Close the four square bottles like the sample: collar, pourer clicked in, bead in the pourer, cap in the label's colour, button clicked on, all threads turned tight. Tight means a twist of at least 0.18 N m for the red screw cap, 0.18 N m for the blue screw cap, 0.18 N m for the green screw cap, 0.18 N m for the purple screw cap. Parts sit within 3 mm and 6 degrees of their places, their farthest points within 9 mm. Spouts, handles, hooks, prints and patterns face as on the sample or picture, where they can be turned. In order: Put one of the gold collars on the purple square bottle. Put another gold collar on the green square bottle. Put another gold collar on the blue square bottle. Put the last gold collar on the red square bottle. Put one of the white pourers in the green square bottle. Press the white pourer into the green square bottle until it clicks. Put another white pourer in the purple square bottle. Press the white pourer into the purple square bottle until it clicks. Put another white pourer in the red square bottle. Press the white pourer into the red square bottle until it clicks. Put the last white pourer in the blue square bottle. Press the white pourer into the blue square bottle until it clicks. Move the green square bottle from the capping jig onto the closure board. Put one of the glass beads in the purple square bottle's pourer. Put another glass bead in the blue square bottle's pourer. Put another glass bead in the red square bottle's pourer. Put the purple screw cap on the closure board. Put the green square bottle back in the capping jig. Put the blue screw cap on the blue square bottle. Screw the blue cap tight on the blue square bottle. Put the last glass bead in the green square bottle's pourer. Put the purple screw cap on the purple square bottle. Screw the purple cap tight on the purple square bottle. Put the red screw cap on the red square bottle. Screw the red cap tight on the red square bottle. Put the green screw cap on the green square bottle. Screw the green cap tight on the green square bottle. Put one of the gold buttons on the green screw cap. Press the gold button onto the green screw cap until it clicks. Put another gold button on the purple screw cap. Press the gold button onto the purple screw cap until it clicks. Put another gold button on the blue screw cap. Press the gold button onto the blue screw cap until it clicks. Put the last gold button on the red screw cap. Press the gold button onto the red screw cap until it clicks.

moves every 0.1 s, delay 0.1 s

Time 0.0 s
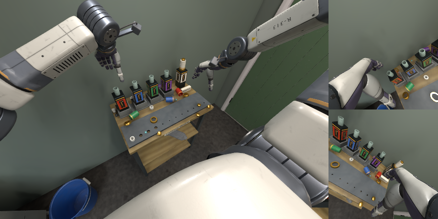C550 R547592372500600500448500585096t515488623i521606624m504606625r487607622l472604602e588488299 L448572362500600500552500415096t515512623i521394624m504394625r487393622l472396602e407545281 E468550

hold
B500500497
B500500490
B500500480
B500500469
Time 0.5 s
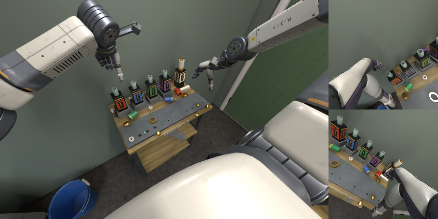C550 R547592372500600500448500585096t515488623i521606624m504606625r487607622l472604602e587488300 L448572362500600500552500415096t515512623i521394624m504394625r487393622l472396602e407545280 E468550

B500500459
B500500451
B500500443
B500500436
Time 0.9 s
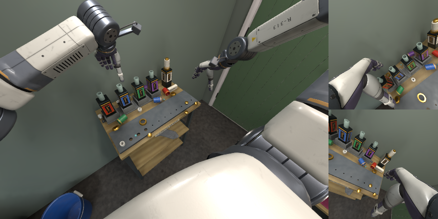C550 R547592372500600500448500585096t515488623i521606624m504606625r487607622l472604602e586488301 L448572362500600500552500415096t515512623i521394624m504394625r487393622l472396602e406545279 E468550

B500500429
B500500425
B500500421
B500500418
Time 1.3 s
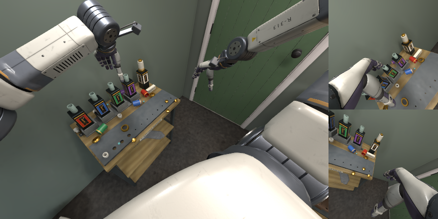C550 R547592372500600500448500585096t515488623i521606624m504606625r487607622l472604602e586488301 L448572362500600500552500415096t515512623i521394624m504394625r487393622l472396602e405545277 E468550

B500500419
B500500419
B500500420
B500500423
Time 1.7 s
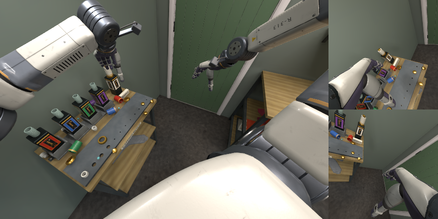C550 R547592372500600500448500585096t515488623i521606624m504606625r487607622l472604602e586488301 L448572362500600500552500415096t515512623i521394624m504394625r487393622l472396602e405545278 E468550

B500500427
B500500434
B500500441
B500500448
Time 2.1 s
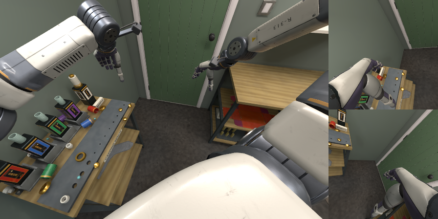C550 R547592372500600500448500585096t515488623i521606624m504606625r487607622l472604602e586488301 L448572362500600500552500415096t515512623i521394624m504394625r487393622l472396602e406545278 E468550

B500500455
B500500465
B500500475
B500500485
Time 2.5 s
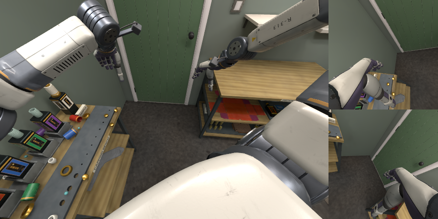C550 R547592372500600500448500585096t515488623i521606624m504606625r487607622l472604602e587488300 L448572362500600500552500415096t515512623i521394624m504394625r487393622l472396602e406545280 E468550

hold
hold
B500500500
E510499
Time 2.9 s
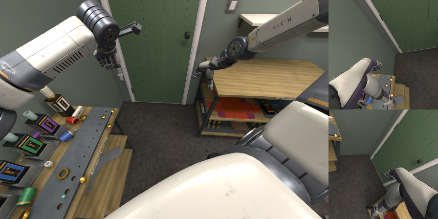C550 R547592372500600500448500585096t515488623i521606624m504606625r487607622l472604602e588488299 L448572362500600500552500415096t515512623i521394624m504394625r487393622l472396602e407545281 E468550

E534497
E566494
E600490
E626488
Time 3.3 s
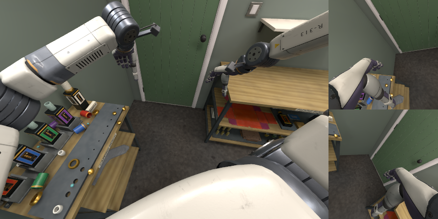C549 R569592362500600500462500593096t515488623i521606624m504606625r487607622l472604602e597488283 L470572368500600500538500407096t515512623i521394624m504394625r487393622l472396602e416545295 E478549

E642486
E645486
E636487
E613489
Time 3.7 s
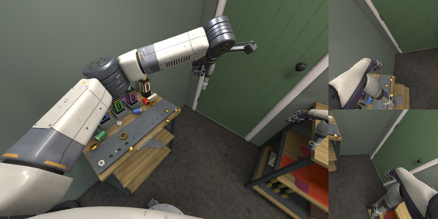C546 R630593300500600500520500598096t515488623i521606624m504606625r487607622l472604602e610489219 L551573360500600500480500402096t515512623i521394624m504394625r487393622l472396602e466546329 E512546

E581492
hold
hold
hold
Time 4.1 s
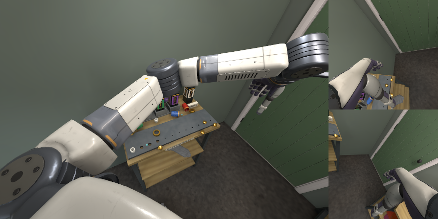C544 R645594252500600500552500585096t515488623i521606624m504606625r487607622l472604602e599490182 L592574335500600500448500414096t515512623i521394624m504394625r487393622l472396602e501547334 E531544

hold
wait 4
Li501500500r500505501
Lm501500500r500528499l501515506
Li502500500m502500500r501559478l505546502
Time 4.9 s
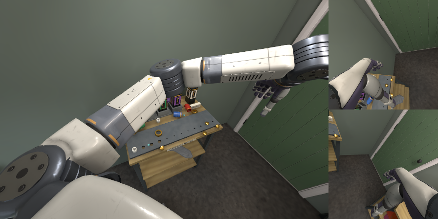C544 R645594250500600500553500585096t515488623i521606624m504606625r487607622l472604602e599490181 L593574334500600500447500415096t515512623i521394624m504394625r487394622l472396602e502547334 E532544

Lr502557452l507562477
Lr503531449l505545453
Ll502516461
Ll500500480
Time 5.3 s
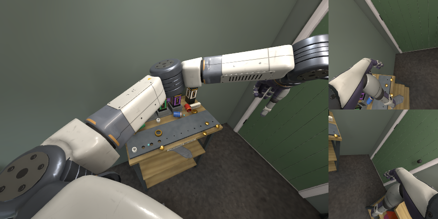C544 R645594250500600500553500585096t515488623i521606624m504606625r487607622l472604602e599490181 L593574334500600500447500415096t515512623i523395624m506394625r490460577l478461581e502547334 E532544

hold
L496503501t500491501i500512501m500509500r500500499l501500497
L486509503500501500500t500488501i500515501m500512500
L472517507500502500500t500486501i501513500m500512500
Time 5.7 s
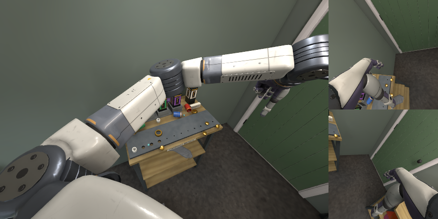C544 R645594250500600500553500585096t515488623i521606624m504606625r487607622l472604602e599490181 L593574334500600500447500415096t515510624i523398625m506396625r490460567l478461561e501547335 E532544

L459524510500504500500t500488500i501511500m500512500
L451529512500505500500t500489500i500505500m500512500
L448531513500506500500t500495500i500505500m500505500e444521522
L448532513500506500500t499500500i499500500
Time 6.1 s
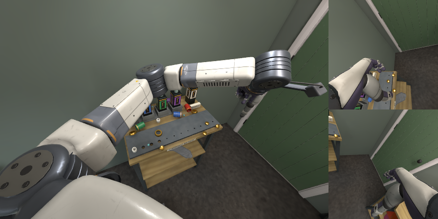C544 R645594250500600500553500585096t515488623i521606624m504606625r487607622l472604602e599490181 L578583337500600501443501418064t515493624i524415625m506413625r490460566l479461560e486555343 E532544

L448532512499506501500t500496500i500503500m500502500r500500499l500500499
L448532512499507501500t500499500i500502500r501500500
L449532512500507500500t500497500
L449532512500507500500t500499500l501500500e435513498
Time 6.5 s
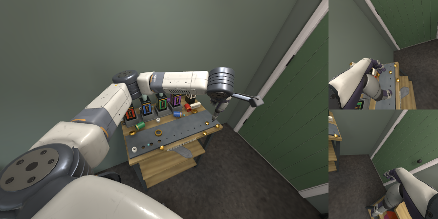C544 R645594250500600500553500585096t515488623i521606624m504606625r487607622l472604602e598490180 L556596343500600500436500424057t515489624i524417625m506416625r490460566l478461559e461564349 E532544

L448533512500507500500
L448532513500507500500r499500500
L449533512500508501500
L449533513500507501500
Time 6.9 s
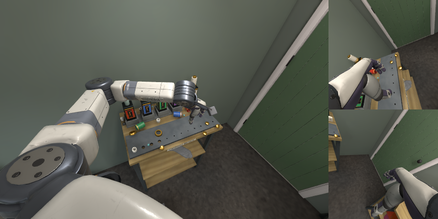C544 R645594250500600500553500585096t515488623i521606624m504606625r487607622l472604602e599490181 L535610348501600501428501431056t515489624i524418625m506417625r490460566l479461559e434569346 E532544

L449534513500507500500
L449534512500507500500
L449534512500506500500
L450534512499506500500
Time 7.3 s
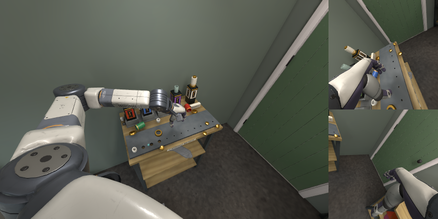C544 R645594250500600500553500585096t515488623i521606624m504606625r487607622l472604602e599490181 L513624353500600501421501439056t515489624i524418625m506417625r490460566l479461559e410570336 E532544

L453534512499505500500
L459531510500504500500
L470526507500503500500
L482518504
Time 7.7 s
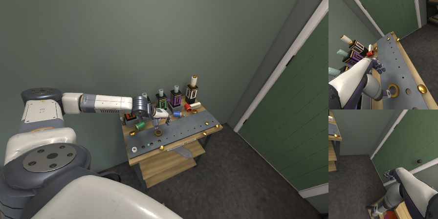C544 R645594250500600500553500585096t515488623i521606624m504606625r487607622l472604602e599490181 L494637358500600500417500445056t515489624i524418625m506417625r490460566l479461559e396567326 E532544

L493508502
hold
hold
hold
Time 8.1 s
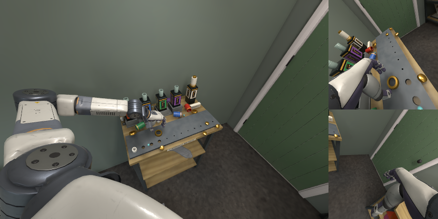C544 R645594250500600500553500585096t515488623i521606624m504606625r487607622l472604602e598490181 L489642359500600500416500446056t515489624i524418625m506417625r490460566l479461559e394566324 E532544

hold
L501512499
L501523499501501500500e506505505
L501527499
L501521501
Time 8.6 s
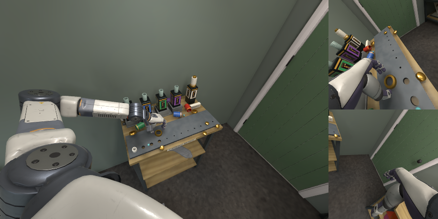C544 R645594250500600500553500585096t515488623i521606624m504606625r487607622l472604602e599490181 L489648358500600501416501446056t515489624i524418625m506417625r490460566l479461559e395567325 E532544

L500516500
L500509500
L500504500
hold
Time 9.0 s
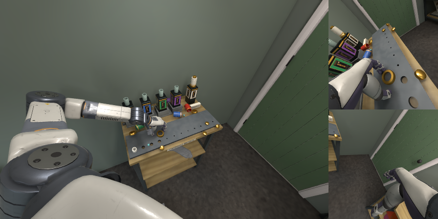C544 R645594250500600500553500585096t515488623i521606624m504606625r487607622l472604602e599490181 L490654359501600501416501446056t515489624i524417625m506417625r490460566l479461559e397570326 E532544

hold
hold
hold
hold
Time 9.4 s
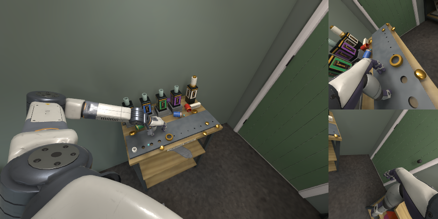C544 R645594250500600500553500585096t515488623i521606624m504606625r487607622l472604602e599490181 L490654359500600501416501446056t515489624i524418625m506417625r490460566l479461559e397570326 E532544

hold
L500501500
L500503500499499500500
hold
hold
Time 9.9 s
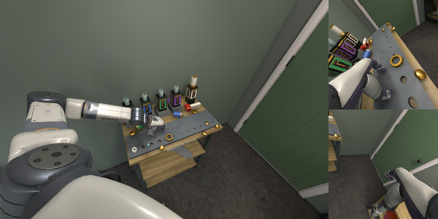C544 R645594250500600500553500585096t515488623i521606624m504606625r487607622l472604602e599490181 L490654359500600500416500446056t514489624i524418625m506417625r490460566l479461559e397570326 E532544

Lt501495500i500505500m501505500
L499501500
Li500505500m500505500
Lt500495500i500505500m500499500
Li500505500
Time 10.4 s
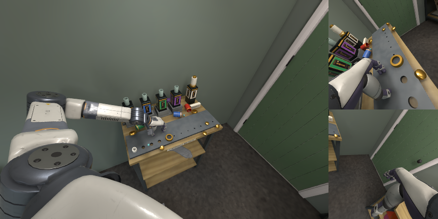C544 R645594250500600500553500585096t515488623i521606624m504606625r487607622l472604602e599490181 L490654359500600500416500446050t515486624i524423625m507421625r490460566l479461559e397570326 E532544

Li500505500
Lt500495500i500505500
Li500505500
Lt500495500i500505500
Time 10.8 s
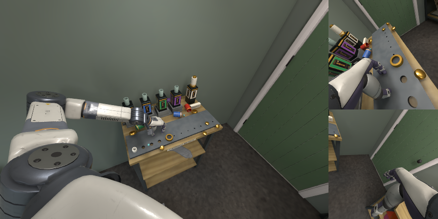C544 R645594250500600500553500585096t515488623i521606624m504606625r487607622l472604602e599490181 L489654359500600500416500446046t515485625i524429625m507419625r490460566l479461559e397570326 E532544

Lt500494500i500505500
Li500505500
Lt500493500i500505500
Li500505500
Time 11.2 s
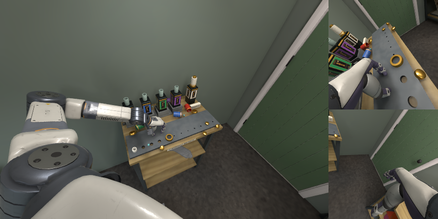C544 R645594250500600500553500585096t515488623i521606624m504606625r487607622l472604602e599490181 L489654359500600500416500446041t515483625i524436626m507419625r490460566l479461559e397570326 E532544

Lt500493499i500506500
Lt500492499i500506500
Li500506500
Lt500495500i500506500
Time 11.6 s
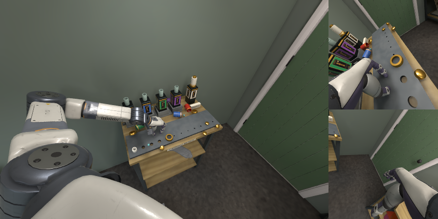C544 R645594250500600500553500585096t515488623i521606624m504606625r487607622l472604602e599490181 L489654359500600500416500446033t515478625i524442626m507419625r490460566l479461559e397570326 E532544

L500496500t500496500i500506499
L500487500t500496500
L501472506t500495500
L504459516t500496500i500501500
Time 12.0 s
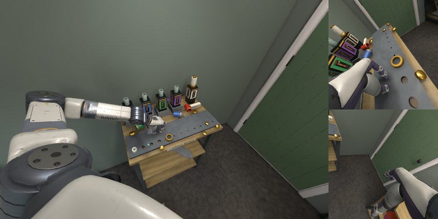C544 R645594250500600500553500585096t515488623i521606624m504606625r487607622l472604602e599490181 L490652359500600500416500446023t515472624i524449625m507419625r490460566l479461559e396569326 E532544

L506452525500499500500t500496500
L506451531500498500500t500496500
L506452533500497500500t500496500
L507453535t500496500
